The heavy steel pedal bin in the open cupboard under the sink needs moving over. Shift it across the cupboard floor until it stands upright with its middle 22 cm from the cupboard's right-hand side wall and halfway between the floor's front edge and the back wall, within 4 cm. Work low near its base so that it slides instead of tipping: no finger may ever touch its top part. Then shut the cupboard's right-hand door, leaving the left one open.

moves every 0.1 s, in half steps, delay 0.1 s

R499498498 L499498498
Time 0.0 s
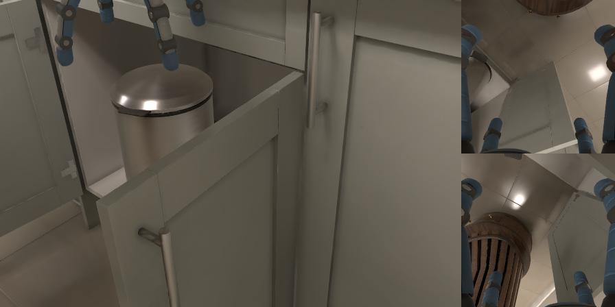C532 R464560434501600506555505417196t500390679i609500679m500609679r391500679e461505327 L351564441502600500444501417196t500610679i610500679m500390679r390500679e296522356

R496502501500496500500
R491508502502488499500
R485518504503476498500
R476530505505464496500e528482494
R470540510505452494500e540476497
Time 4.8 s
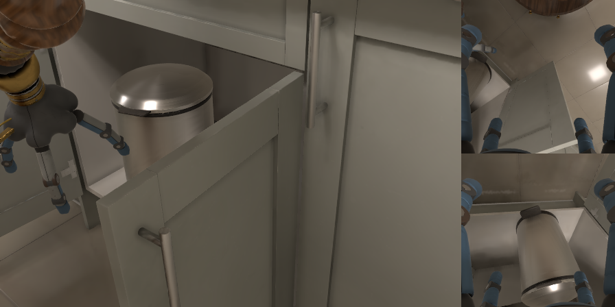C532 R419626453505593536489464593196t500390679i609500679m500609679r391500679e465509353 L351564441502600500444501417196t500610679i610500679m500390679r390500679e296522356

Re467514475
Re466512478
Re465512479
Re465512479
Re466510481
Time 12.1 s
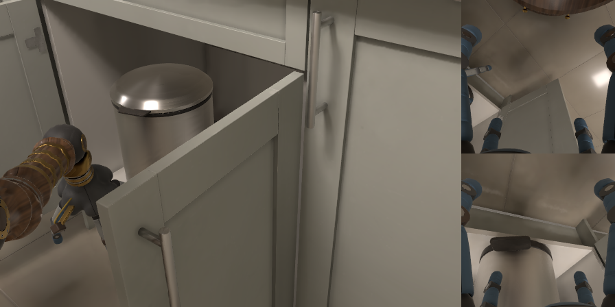C532 R421687479503594533460470587196t500390679i609500679m500609679r391500679e422587357 L351629441502600500444501417196t500610679i610500679m500390679r390500679e296587356

R460498527498486494500
R443500540498478494500
R429500552498472491500
R429502558497470490500
R444502562496470491500
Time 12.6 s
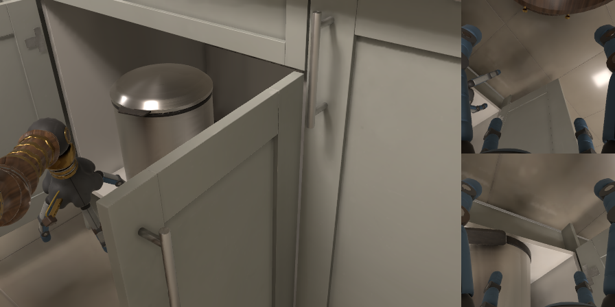C532 R408688488503595533444474579196t500390679i609500679m500609679r391500679e416587367 L351629441502600500444501417196t500610679i610500679m500390679r390500679e296587356

R468506564494472492500
R497510570491476492500
R518512571490480493500
R528510571490480493500
R532510566490482493500
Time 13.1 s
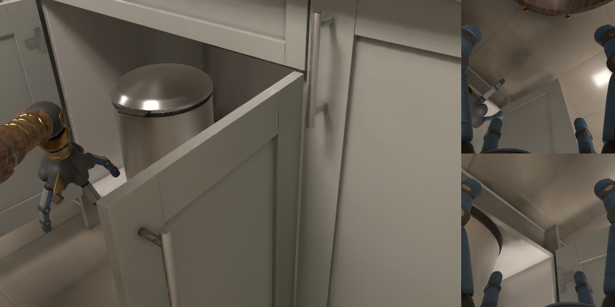C532 R402691507503596526424485564196t500390679i609500679m500609679r391500679e403583392 L351629441502600500444501417196t500610679i610500679m500390679r390500679e296587356

R535508554491488494500
R535504537494492495500
R534500519
R536498508499500498500
R538500501499504498500
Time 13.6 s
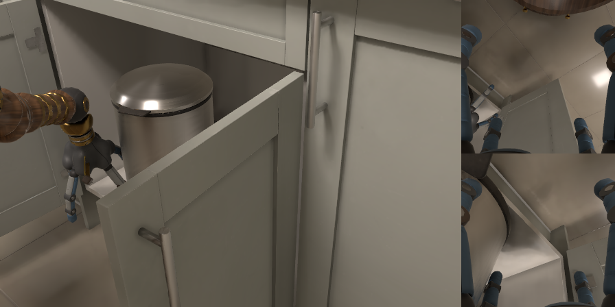C532 R410693519504598520417492555196t500390679i609500679m500609679r391500679e403574414 L351629441502600500444501417196t500610679i610500679m500390679r390500679e296587356

R547498500499506498500r498496499
R553498498t500497499r497495499
R562498496498506501500t500496499r496494499
R564498495498508501500r495490499
R564500495t500496498r495487498
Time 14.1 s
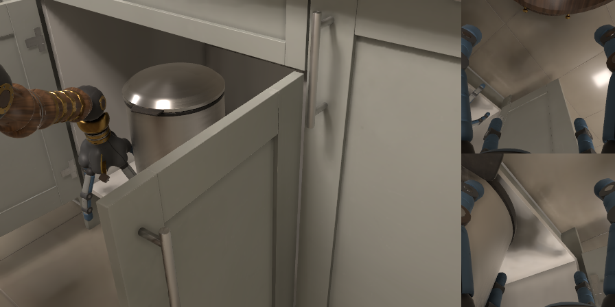C532 R422693520505598518417494556196t500393680i609500679m500609679r393510680e406573417 L351629441502600500444501417196t500610679i610500679m500390679r390500679e296587356

R562500494501508502500t500497498r495485498e517494512
R562498494501510502500t500497498r496485498e517494512
R562498494t500497499r496485498e522494513
R562498494500510500500e527494513
R564498492t500499500r495486498e527494513
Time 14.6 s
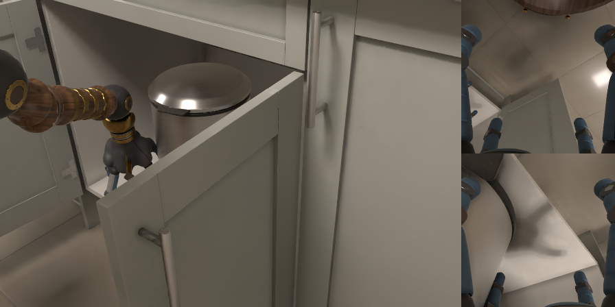C532 R436694519506598518418494558196t500389678i609500679m500609679r391506679e411572419 L351629441502600500444501417196t500610679i610500679m500390679r390500679e296587356

R564498492r495486498
R564496492501508502500t500500501r496485498
R563496491t500501501
R563496491
R563496491r498487498
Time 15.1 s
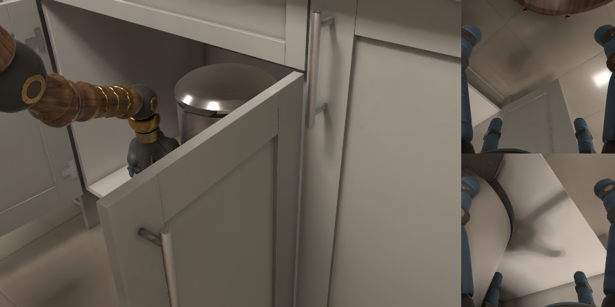C532 R453694518506598517419495559196t500388679i609500679m500609679r389501678e418570422 L351629441502600500444501417196t500610679i610500679m500390679r390500679e296587356

R563496491502506503500t500501500
R563496491t500502500r499487499
R564498490
R563496488506506501500
R563496488506504501500r501488500
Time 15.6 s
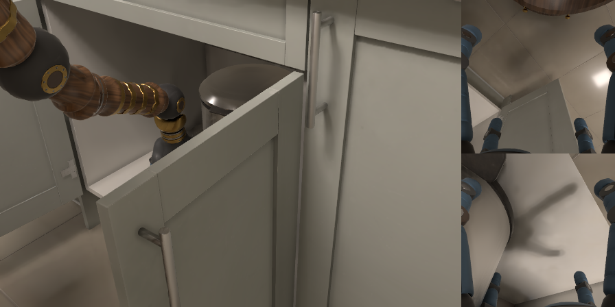C532 R468693516505599516419494559196t500390679i609500679m500609679r388499678e427567426 L351629441502600500444501417196t500610679i610500679m500390679r390500679e296587356

R563496488504504502500r501489500
R557496490504504502500r502489500
R548498491504502502500
R537498493r502489500
R528496494504504502500
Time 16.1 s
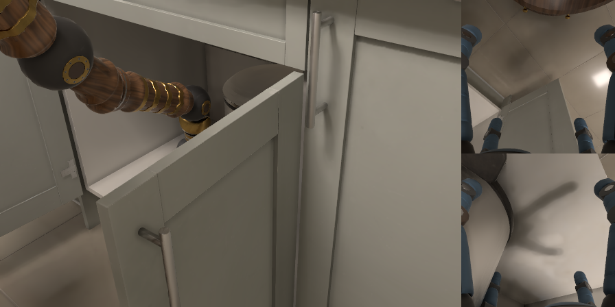C532 R481693514504598518419493558196t500391679i609500679m500609679r388499678e436564427 L351629441502600500444501417196t500610679i610500679m500390679r390500679e296587356

hold
Rt500501501r502491500
hold
R500498497
Rr501495500 L499500498
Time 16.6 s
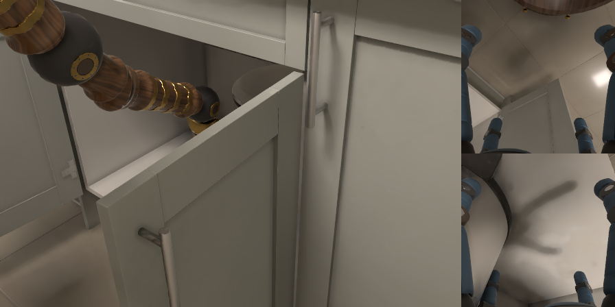C532 R485693513503598519419492558196t500390679i609500679m500609679r391494679e439563428 L351629441502600500444501417196t500610679i610500679m500390679r390500679e296587356

Rr501496500
R499498496
R494496492r501497500 L499498498
R488494487r500498500
R476490478
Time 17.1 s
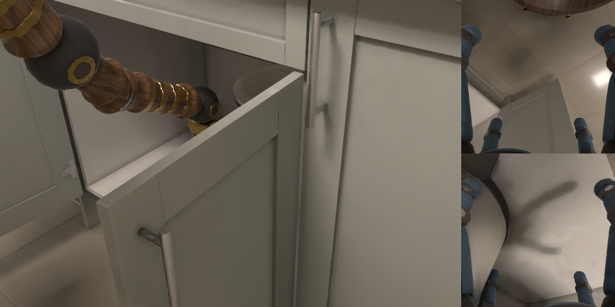C532 R484693513503598519419491558196t500391679i609500679m500609679r391492679e437564427 L351629441502600500444501417196t500610679i610500679m500390679r390500679e296587356

R466486468i499500500m500499500r501506501
R462482459503500498500t500504501i494500502m500494502r507508502
R460478450506498495500t500502500i498500500m500498500r502507500
R463472443508496494500t500502500i497500501m500497501r502503501
R469466441510496490500t500511503i483500504m500483504r515501504
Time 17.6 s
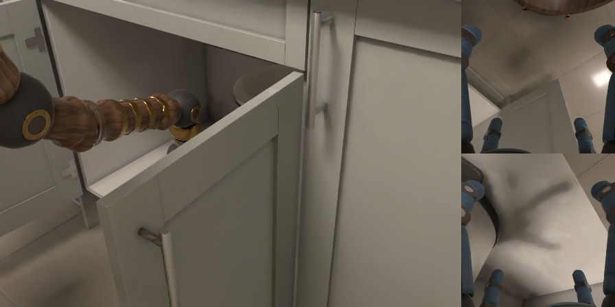C532 R475689502506597522419492558193t500393680i606500680m500606680r395499680e423577408 L351629441502600500444501417196t500610679i610500679m500390679r390500679e296587356

R474460437512496489500t500503499i497500499m500497499r503500499
R478454429510496490500t500501499
R481446424508496491500t500499498i504500497m500504497r496500497
R483444420505498494500t500502499i500500499m500499499r500500499
R486442421501498494500t500504499i496500499m500496499r504500499
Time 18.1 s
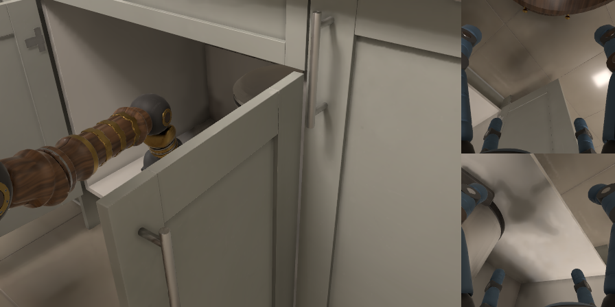C532 R470676483515594530416496554183t500398679i601500679m500601679r399500679e417587373 L351629441502600500444501417196t500610679i610500679m500390679r390500679e296587356

R489440421t500505500i496500500m500496500r504500500
R488440420500498497500t500509501i489500502m500489502r511500502e518492404
R489442418499500496500t500499500i499500500m500499500r501500500e521488405
R490442420499500496500t500501499i497500499m500497499r503500499
R489442421498500497500t500501500i499500499m500499499r501500499
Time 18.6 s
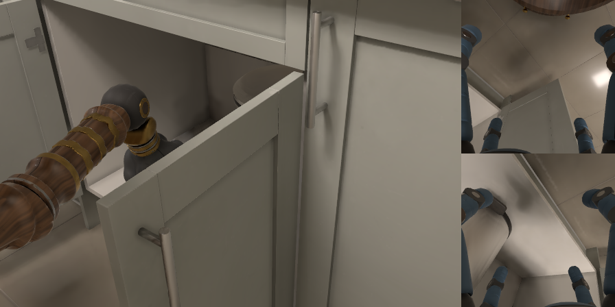C532 R467660462519593530416500554169t500404679i593500680m500593680r407500680e421585344 L351629441502600500444501417196t500610679i610500679m500390679r390500679e296587356

R488444424498500497500t500504500i497500500m500497500r503500500
R490450433t500505500i496500500m500496500r504500500
R492460446499500498500t500504500i496500500r504500500
R494472462t500503500
R496484478t500503501i494500501m500494501r506500501
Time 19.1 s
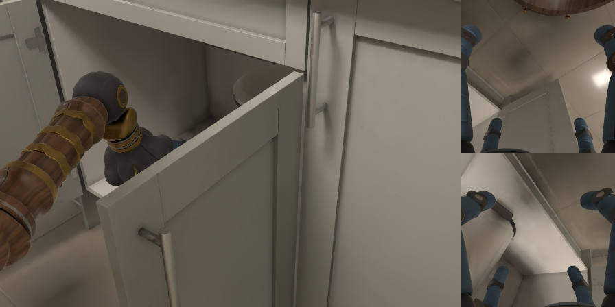C532 R465647444522593529416503554159t500410679i589500679m500589679r411500679e423580324 L351629441502600500444501417196t500610679i610500679m500390679r390500679e296587356

R497492492500498500500t500511501i482500501m500481501r518500501
Rt500501500i500500499m500501500r499500500
Rt500498499i505500499m500506499
Rr491500499
R499496498 L499496498
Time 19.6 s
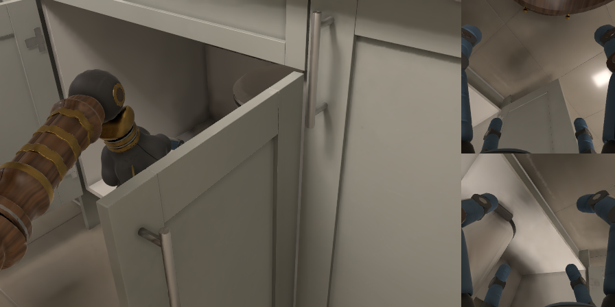C532 R464645442522593529415503553153t500413679i585500679m500586679r414500680e424579321 L351629441502600500444501417196t500610679i610500679m500390679r390500679e296587357

R499490498i502500500e497490500 L499490498e500490500
R499478498e497478500 L499478498e500478500
R500466500e500466500 L499468498e500466500
R499458498e500460500 L499458498e500460500
R499450498e500458500 L500450500e500458503
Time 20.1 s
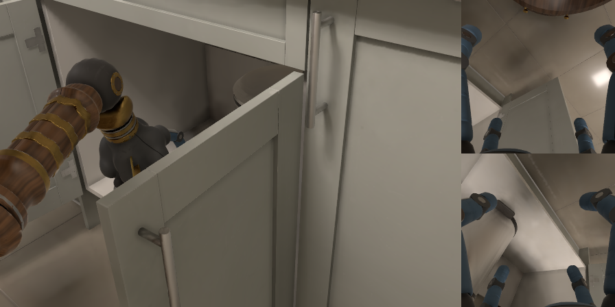C532 R464640442522593529415503553156t500412679i588500679m500588679r413500679e424574321 L351624441502600500444501417196t500610679i610500679m500390679r390500679e296583356

R499448498e500458500 L498448501e501458504
R500450500e500458500 L499452498e501458502
R500454500e500458500 L499456498e500458500
R499456498e500458500 L499458498e500458500
R499458498e500458500 L499458498e500458500
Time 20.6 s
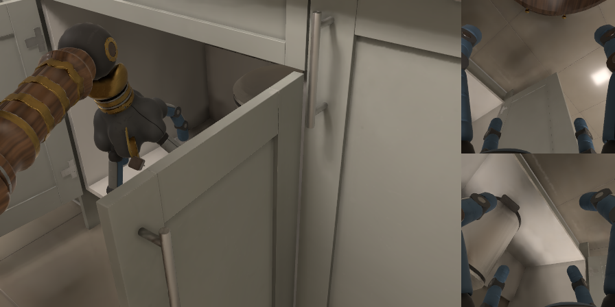C532 R464626442522593529415503553156t500412679i588500679m500588679r413500679e424562321 L351610441502600500444501417196t500610679i610500679m500390679r390500679e296571357

R499456498e500458500 L499458498e500458500
R499456498e500458500 L499458498e500458500
R499456498e500458500 L499458498e500458500
R499458498e500460500 L499458498e500458500
R500460500e500460500 L499460498e500460500
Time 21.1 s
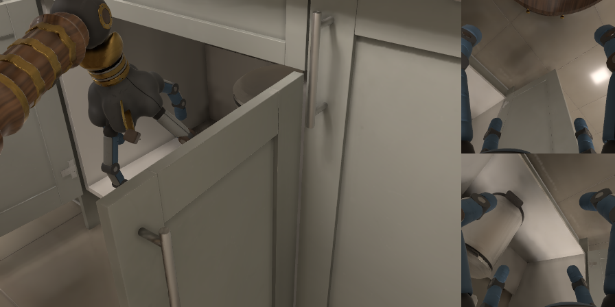C532 R464615442522593529415503553156t500412679i588500679m500588679r413500679e424551321 L351598441502600500444501417196t500610679i610500679m500390679r390500679e296559357

R500460500e500460500 L499462498e500460500
R499460498e500460500 L499460498e500460500
R499458498e500460500 L499458498e500460500
R499458498e500460500 L499458498e500460500
R499460498e500460500 L497462500e500460500
